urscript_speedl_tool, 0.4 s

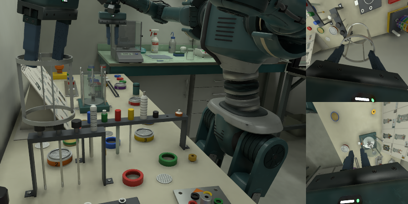R -169 120 1148, 1 100 0, -94 1 -33, 20. L -197 85 490, -20 98 4, -21 -1 -98, 74. Base. Camera 449, 2 32 95, 100 -5 0

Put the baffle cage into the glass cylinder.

speedl(in_tool([0.000, 0.000, 0.000, 0.00, 0.00, 0.00]), a=5) # right
rq_move(208) # right
speedl(in_tool([0.000, 0.000, 0.000, 0.00, 0.00, 0.00]), a=5) # left
rq_move(71) # left
set_base([0.000, -0.047, 0.001])
